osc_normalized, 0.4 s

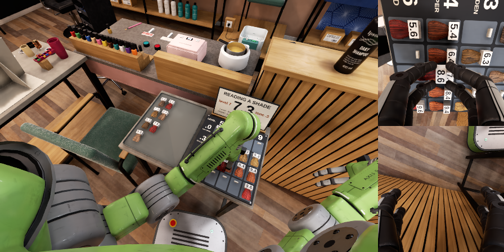R 357 -504 75, 0 0 -100, 0 100 0, 126, tips 18 -74 147, 18 74 147, -18 74 147, -18 -74 147. L 379 -86 64, 1 1 -100, 97 -24 1, 13, tips 19 15 146, 18 -15 147, -18 -15 146, -18 15 146. Base. Head 10 56. Camera 102 11 692, 54 10 -83, 18 -98 0

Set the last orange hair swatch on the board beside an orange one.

[0.000, 0.000, 0.000, 0.000, 0.000, 0.000, -1.00, 0.000, 0.000, 0.000, 0.000, 0.000, 0.000, 0.000, 0.000, 0.000, 0.000, 0.000, 0.000, -0.347, -0.303, -0.064, -0.005, 0.002, -0.018, 1.00, 0.000, 0.000, 0.000, 0.000, 0.000, 0.000, 0.000, 0.000, 0.000, 0.000, 0.000, 0.000, 0.000, 0.000, 0.000, 0.000, 0.000]
